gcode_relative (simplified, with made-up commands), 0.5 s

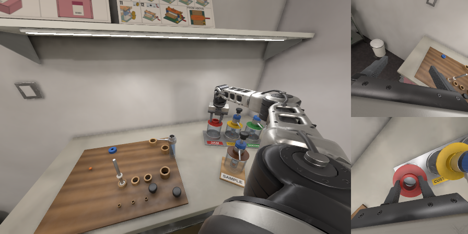R 346 -719 990, 9 -19 -98, -90 -43 0, 46. L 450 247 1169, 82 -17 -54, -20 -98 1, 110. Base. Head -48 29. Camera 101 -68 1369, 59 -65 -48, -74 -67 0

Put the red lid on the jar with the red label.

T1 G91 G1 X-1.0 Y-1.9 Z-8.8 A0.0 B0.0 C0.0 S35.5
